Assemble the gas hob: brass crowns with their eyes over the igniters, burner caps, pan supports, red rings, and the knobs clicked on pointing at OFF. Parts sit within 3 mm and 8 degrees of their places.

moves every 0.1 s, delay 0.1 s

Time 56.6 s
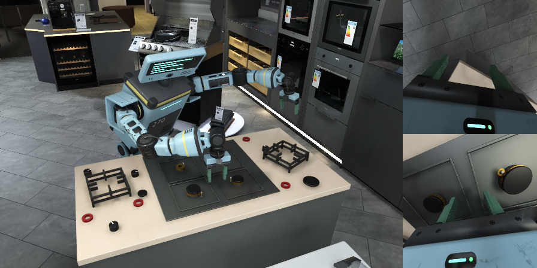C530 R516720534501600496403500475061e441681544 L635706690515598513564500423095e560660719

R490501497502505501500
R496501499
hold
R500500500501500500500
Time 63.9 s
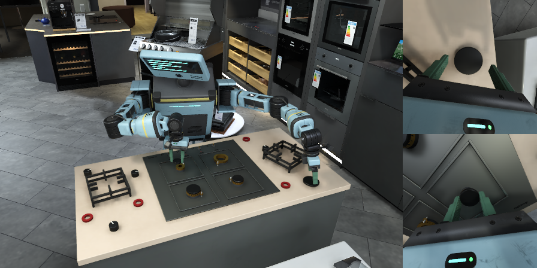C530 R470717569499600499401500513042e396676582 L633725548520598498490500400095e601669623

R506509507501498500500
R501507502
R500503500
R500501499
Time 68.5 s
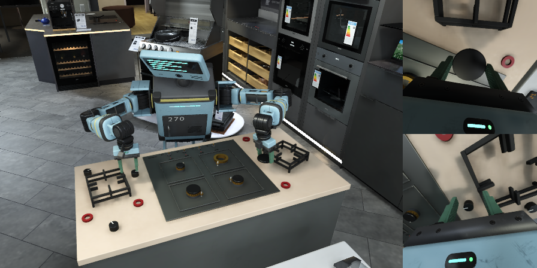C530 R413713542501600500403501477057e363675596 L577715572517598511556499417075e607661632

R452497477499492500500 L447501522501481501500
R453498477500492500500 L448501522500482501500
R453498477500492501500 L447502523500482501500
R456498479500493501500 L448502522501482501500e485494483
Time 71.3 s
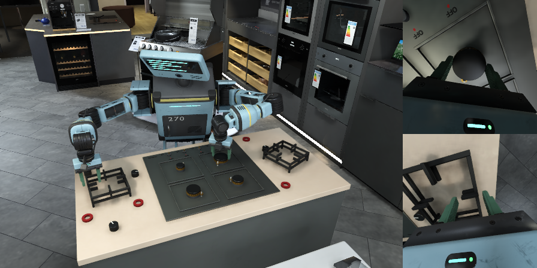C530 R377717525500600500410500457057e360675598 L527727593507598518594500465075e591660614

R500505500
hold
hold
R500500500500499500470 L500501500500500500517
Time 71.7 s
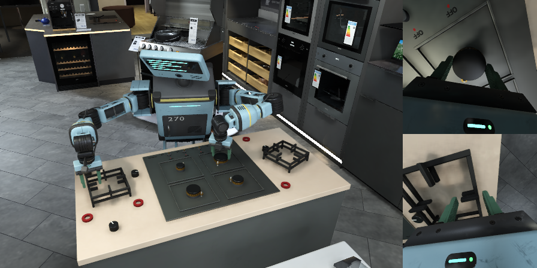C530 R377719525500600500410500457057e359676599 L527727593507598518594500465075e592660614

hold
hold
hold
hold
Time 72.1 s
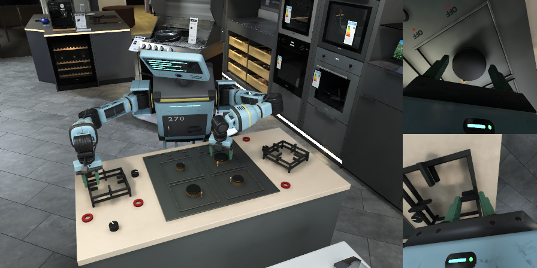C530 R377719525500600500410500456040e359676599 L527727593507598518594499465092e591660614

hold
R501494500 L501494500
R505487500 L505487501500498500500
R517479499500501499500 L518483503499494501500
R532477499 L534484505498490501465
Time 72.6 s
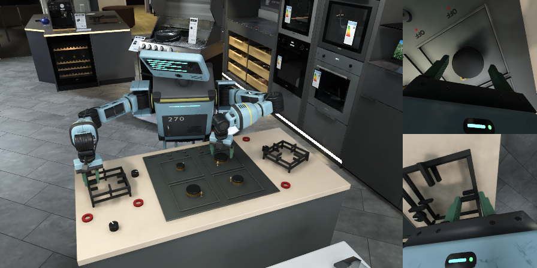C530 R378717525499600500410499456040e360675598 L527725593507598518594500466092e592659615

R545480498500501499500 L546487506498486501500e534499540
R552488497500501499500 L552490507498484500500e535502546
R554493497500501498500 L554492508497483500500e533507550
R555494497500501498500 L556493508497483500500e529509552
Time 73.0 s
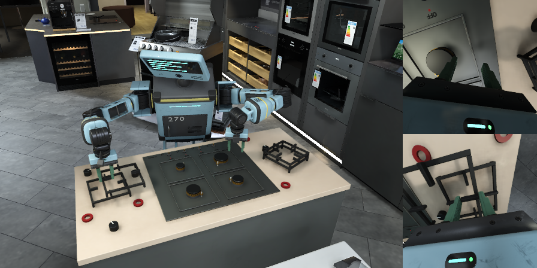C530 R398710524499600500409499459040e367673593 L548718596502599516599500488057e606659632

R556494497500501499500e531494484 L556493509497483500500
R555495498501502499500e533493485 L555494508497483499500
R555494497 L556494508497483499500
R554496497500501499500 L555495508497483499500
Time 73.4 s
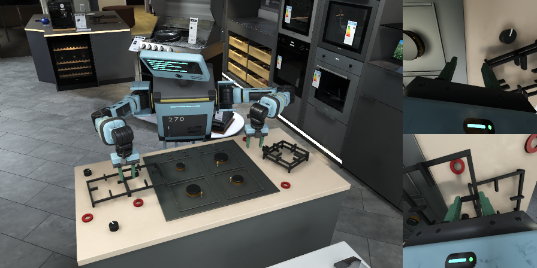C530 R422709522499600500408499461040e380671587 L572716600498599511599500514057e617664654

R555496497500501499500 L555495507497483498500
R554498498500501499500 L555497508497483498500
R554498497500501498500 L555497508497483498500
R553498497500501498500 L555497508497483498500
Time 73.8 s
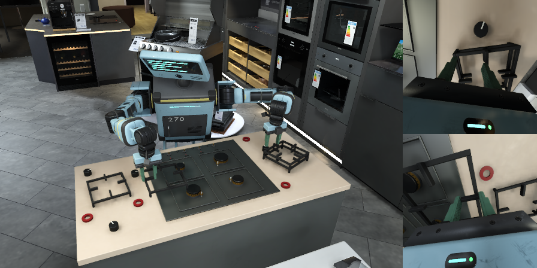C530 R445708521499600500407499463040e398669582 L596714603497600505592500539057e620671671

R553498497500501499500 L553498508497483498500
R551499498500501499500 L550499508498484498500
R543501498500501499500 L541498506498487498500
R533504499500501499500 L530498504499491499500
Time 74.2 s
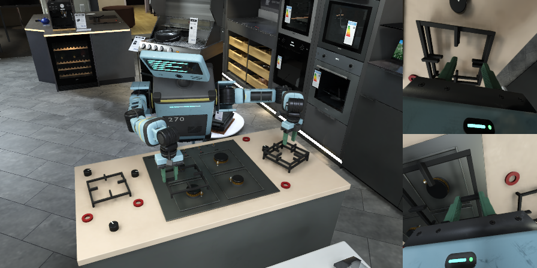C530 R468708520499600500406499465040e421667581 L618713607499600501580500560057e620675680

R519507499 L517499502499495499500
R507507499 L507500501
R501505500 L502500500500499499500
R501502501
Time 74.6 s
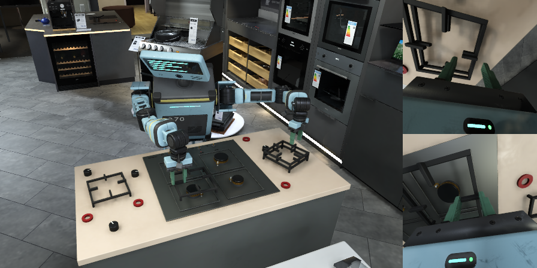C530 R475712519499600500406499465040e435667584 L625713607499600500576500565057e620676682

hold
R500498500501500498500 L500500501
hold
hold
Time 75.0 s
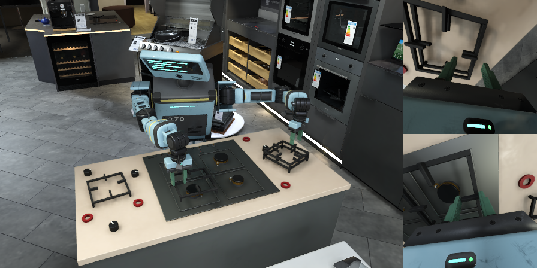C530 R475713519500600500406500465040e435668584 L625713607500600500575500566057e620676682

hold
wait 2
R500497501
hold
hold
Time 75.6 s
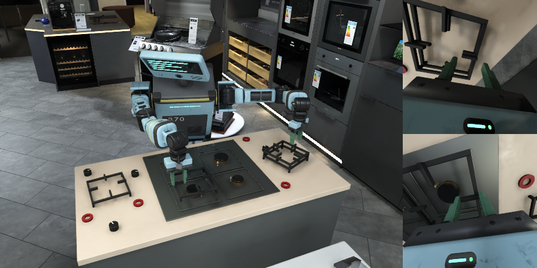C530 R475712519500600500406500465040e435668584 L625713607500600500575500566057e620676682

hold
R501504501
R501510501
R501517501
R501521501501499499500
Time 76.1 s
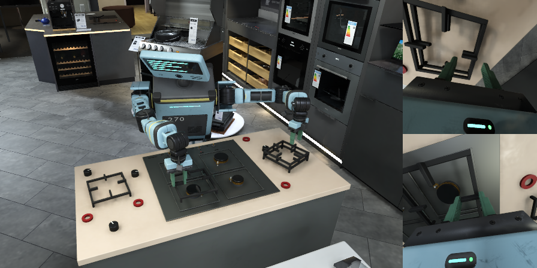C530 R475715519500600500406500465040e434669583 L625713607500600500575500566057e620676682

R501519502
R501512501500500499500
R500506500
R500502500
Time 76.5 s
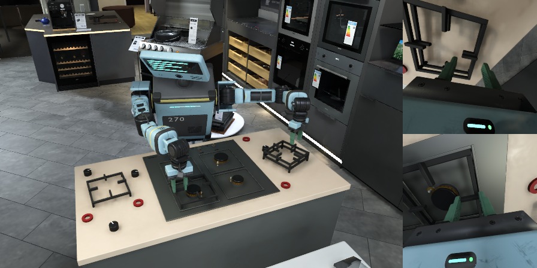C530 R476723520499600500406499465040e432674583 L625713607500600500575500566057e620676682

R500500501
hold
hold
R501498500
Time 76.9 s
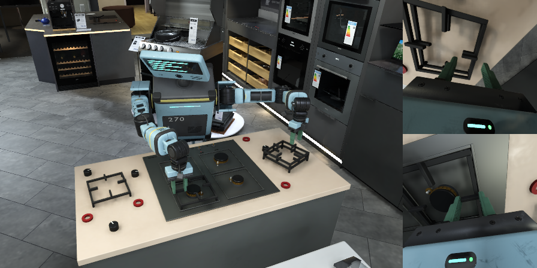C530 R475724520500600500406500465040e432675583 L625713607500600500575500566057e620676682

hold
hold
L499505501
L498511502
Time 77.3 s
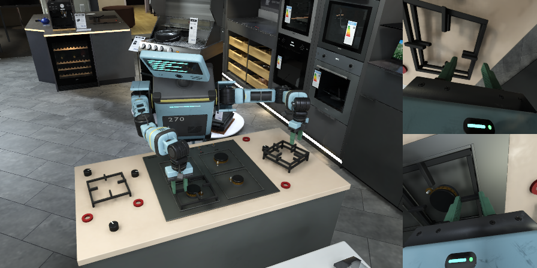C530 R475724520500600500406500465040e432675583 L625713607500600500575500566057e620676682

L498517502
L499520501
L500518501
L500514501
